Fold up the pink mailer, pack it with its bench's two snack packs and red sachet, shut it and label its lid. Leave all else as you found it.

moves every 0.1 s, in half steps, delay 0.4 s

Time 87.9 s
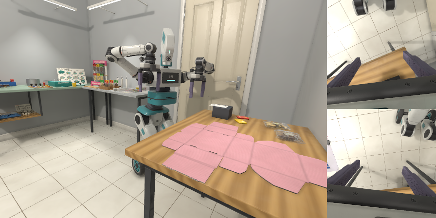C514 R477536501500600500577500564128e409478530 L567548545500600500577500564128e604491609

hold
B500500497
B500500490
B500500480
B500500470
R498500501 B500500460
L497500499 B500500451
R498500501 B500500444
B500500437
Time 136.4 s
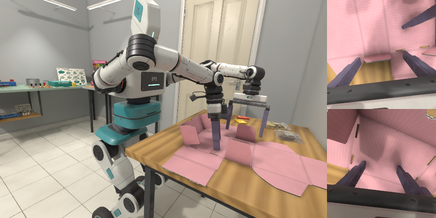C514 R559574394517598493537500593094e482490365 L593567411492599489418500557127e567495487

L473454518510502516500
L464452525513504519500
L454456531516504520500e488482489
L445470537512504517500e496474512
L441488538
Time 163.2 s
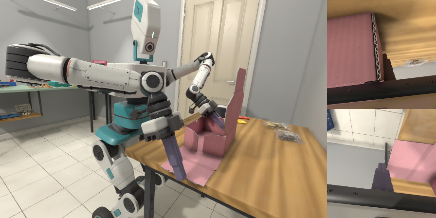C514 R514573336535591476556500583000e416503345 L582569416564563456556500583010e567483499

R520450539
R534460560
R544484571
R549496578
R549500578
R548500576
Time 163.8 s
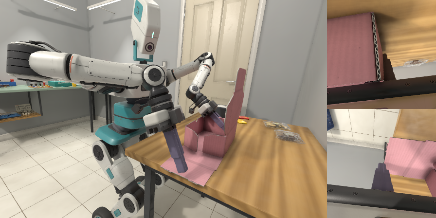C514 R517566342535590476556500583000e421499345 L582569416564563456557500583010e567483499

R546500571502500499500
R544500563e569476516
R539502556e562478518
R533500546
R525502534
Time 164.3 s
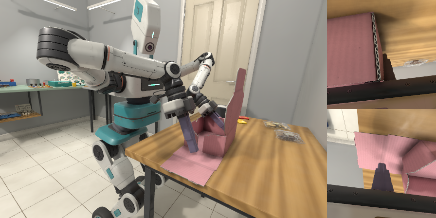C514 R528564361535591476557501582000e437493346 L582569416564563456556500583010e567483499

R515502518
R502502499
R478502463
R456502431
R445502418
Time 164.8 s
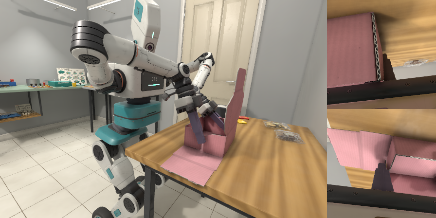C514 R538564376535591476557500582000e454488350 L582569416564563456557500583010e567483499

R445502416e410524485
R446504415
R446506415
R449506416
R454510423
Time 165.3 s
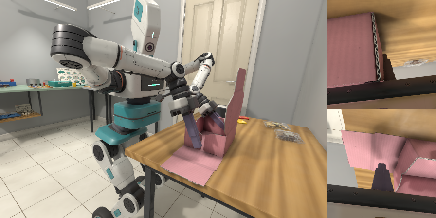C514 R528564362535591477557499582000e435493345 L582569416564563456557500582010e567483499

R465532438
R476552457
R490538478
hold
hold
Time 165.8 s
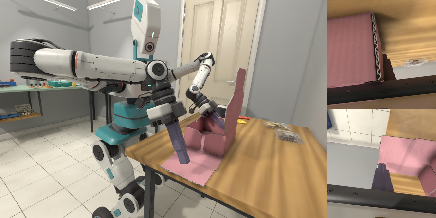C514 R515567340536591477556499583000e416503345 L582569416564563456557500582010e567483499

hold
hold
R503508503
R507514508500502500500
R512510515
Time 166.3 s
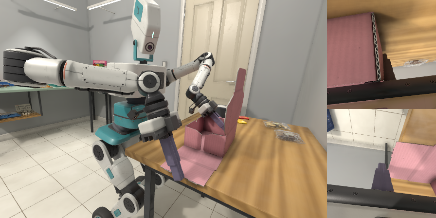C514 R512573336535591476557500582000e414505345 L582569416564563456557500582010e567482499

R515504518
R510502511
R506500504
R504492505e501490502
R506480504
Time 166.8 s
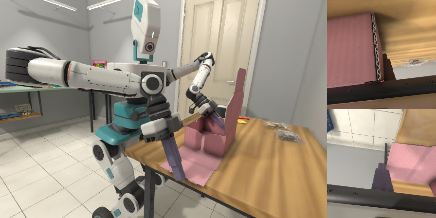C514 R514574338535591476557500582000e416505345 L582569416564563456557500582010e567482499

R507468508509498495500
R510462511516498490500
R514458516519500487500
R519454523522500484500
R524456532525498481500
